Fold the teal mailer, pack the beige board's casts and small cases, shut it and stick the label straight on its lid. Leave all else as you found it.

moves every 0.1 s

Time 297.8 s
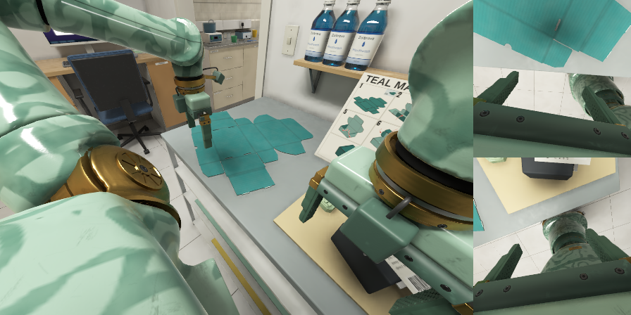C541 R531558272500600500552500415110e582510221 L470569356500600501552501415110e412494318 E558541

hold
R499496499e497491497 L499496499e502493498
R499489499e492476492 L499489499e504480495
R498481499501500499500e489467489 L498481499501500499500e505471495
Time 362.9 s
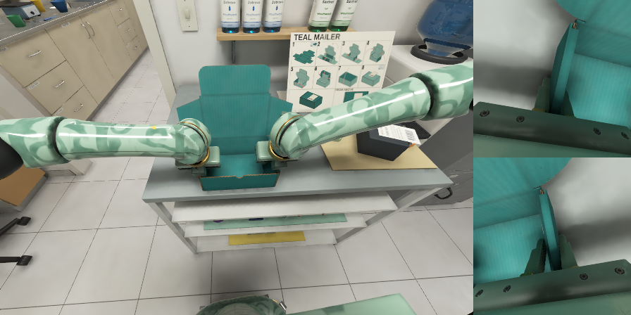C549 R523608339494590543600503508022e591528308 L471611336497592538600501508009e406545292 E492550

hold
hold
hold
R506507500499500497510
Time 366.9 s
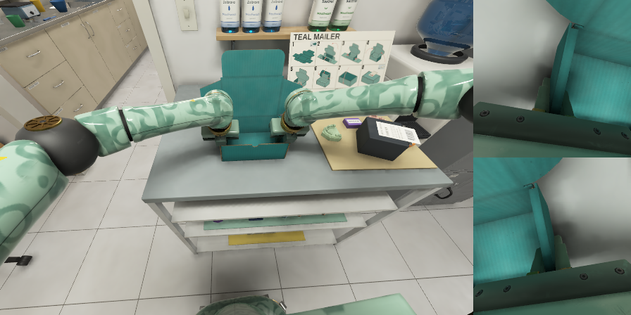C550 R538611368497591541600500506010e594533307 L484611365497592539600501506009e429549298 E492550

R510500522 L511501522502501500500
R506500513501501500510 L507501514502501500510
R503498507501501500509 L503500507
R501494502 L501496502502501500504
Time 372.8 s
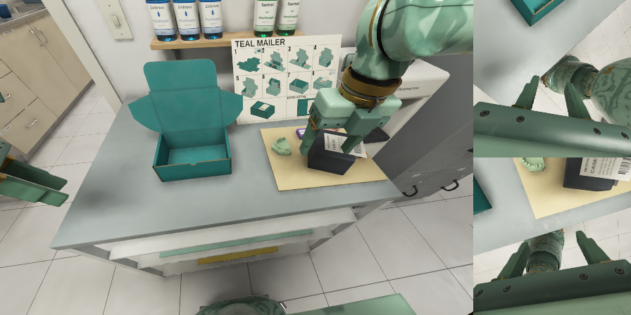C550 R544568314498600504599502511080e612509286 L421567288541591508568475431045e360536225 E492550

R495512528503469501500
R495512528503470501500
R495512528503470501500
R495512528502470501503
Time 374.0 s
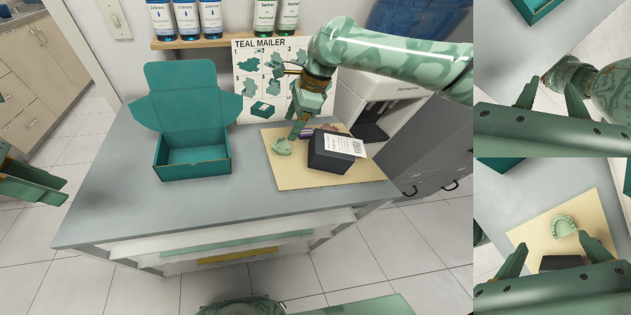C550 R537584352484599500505501600088e599532304 L421567288541591509568475431045e360536226 E492550

R497506515501483501500
R499502505501494501503
hold
hold
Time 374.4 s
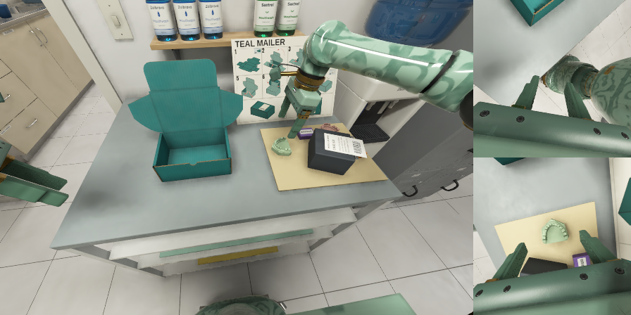C550 R536586356482598498489500599091e596535306 L421567288541591509568475431045e360536226 E492550

hold
hold
R501518501500503500500e500505500
R503537501500505500500
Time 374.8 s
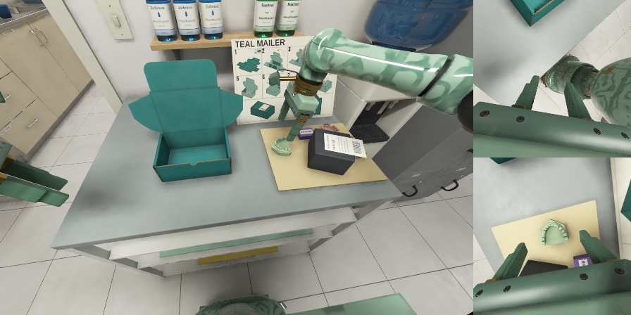C550 R537592357483598499492500600091e596536306 L421567289541591509568475431045e360537226 E492550

R502545500500504500500
R501543500
R500533499
R500521499
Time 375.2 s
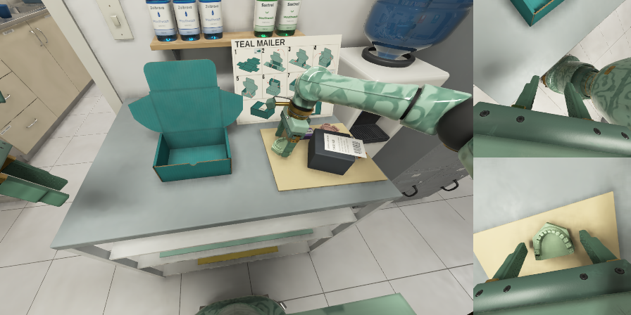C550 R537609357483598499495500600091e596545306 L421567289541591508568475431045e360536226 E492550

R500511500
R500505500
hold
R500500499
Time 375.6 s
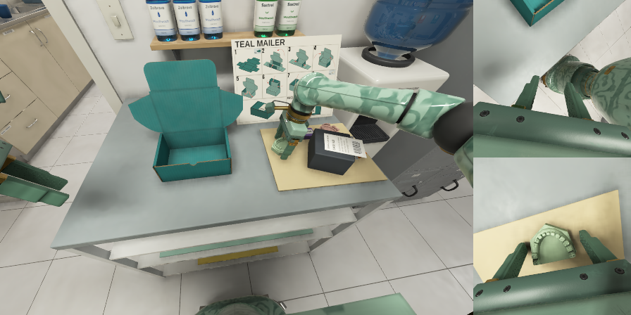C550 R537611357482598499495500600091e596547306 L421567289541591508568475431045e360536226 E492550

R500500499500500500474
hold
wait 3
R500499500500500500493
R500499500500500500504
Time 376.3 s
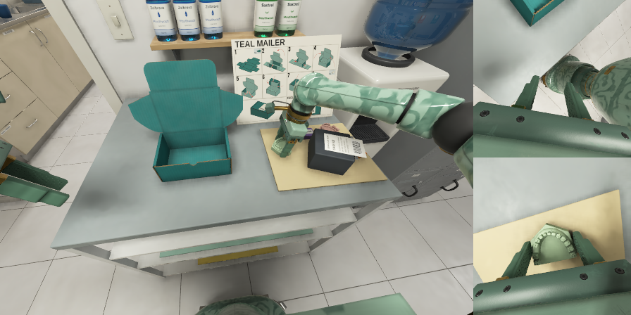C550 R537611357483598499495500600070e595547306 L421567289541591508568475431045e360536226 E492550

hold
hold
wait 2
R501489499
R500478499
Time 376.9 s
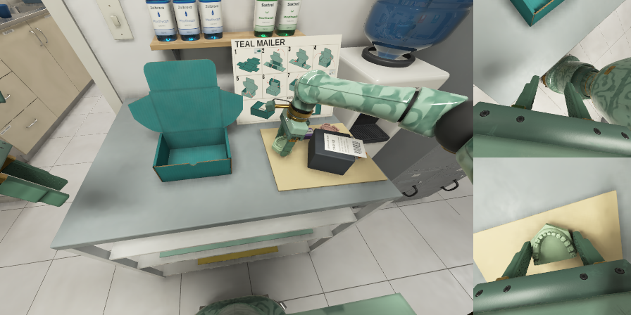C550 R537608357483598499495500600070e596546306 L421567289541591508568475431045e360536225 E492550

R498464501
R495454501500502500500
R491452498500512500500
R485458492500523499500e498470500
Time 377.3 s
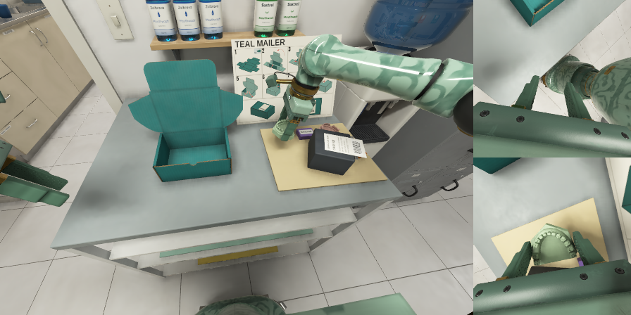C550 R534589357483598502508500600070e596537306 L421567289541591508568475431045e360536226 E492550

R474473482500527499500e495475501
R461488474500527500500e488481504
R452497474500528500500e476483509
R448500479500528500500e465482512
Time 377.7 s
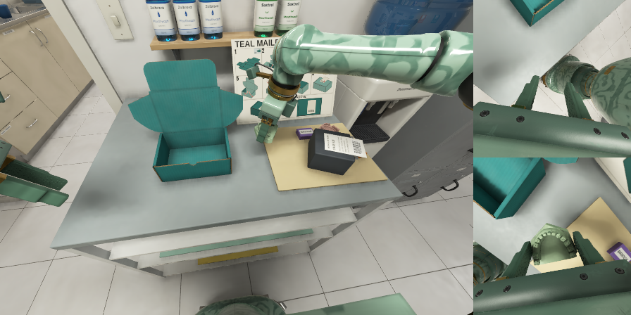C550 R516585346486599509549499587070e590527308 L421567289541591508568475431045e360536226 E492550

R445502487500528501500
R443502494500528501500
R442502500500527500500
R441502503501527500500
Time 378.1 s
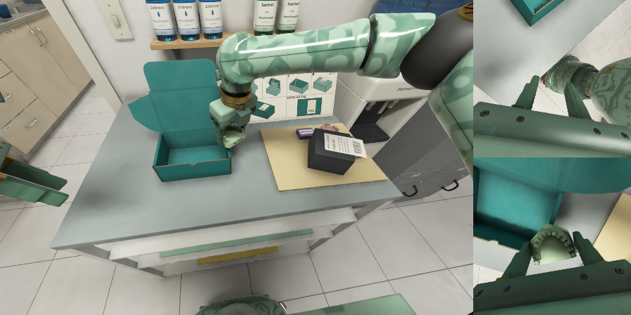C550 R490586345491599513580499560070e566521313 L421567288541591508568475431045e360536226 E492550

R441503505501527501500
R442503507501526501500
R443504508501526501500
R446507507501525501500
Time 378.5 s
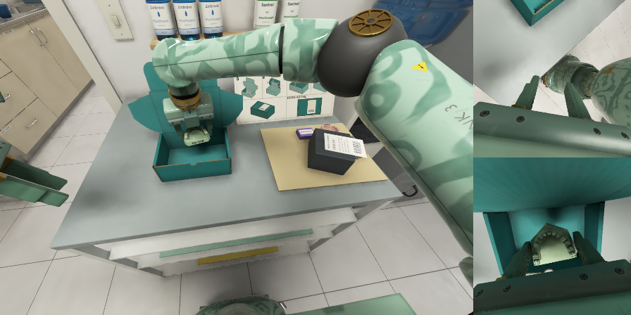C550 R465588348497599516597499523070e536522311 L421567288541591508568475431045e360536226 E492550

R466520506501515501500
R488535505501505501500
R500543504
R502543502
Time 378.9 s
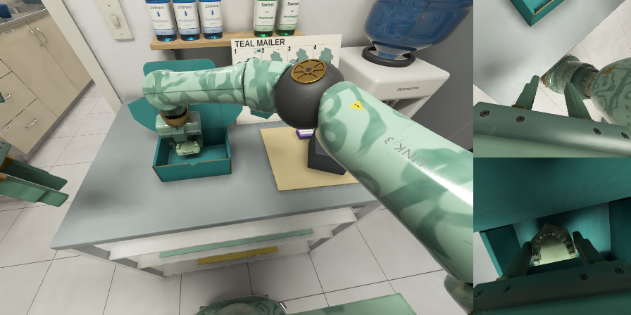C550 R459604349498599517599500514070e523533307 L421567288541591508568475431045e360536225 E492550

R501533500e497517499
R501521499
R501509500
R501502500
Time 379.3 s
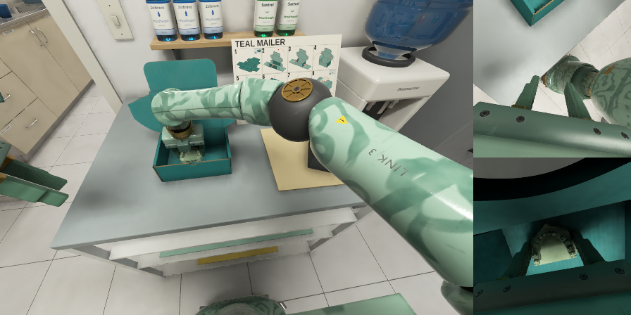C550 R459612350497598517599500514070e521539307 L421567288541591508568475431045e360536225 E492550

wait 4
R501499500
hold
hold
hold
R501499499500500500510
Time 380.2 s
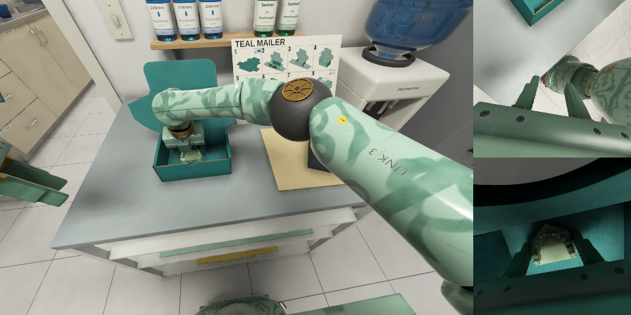C550 R459612350497598517599500514070e522539307 L421567288541591508568475431045e360536225 E492550

R501499500500500500506
R500499500
hold
R500492499
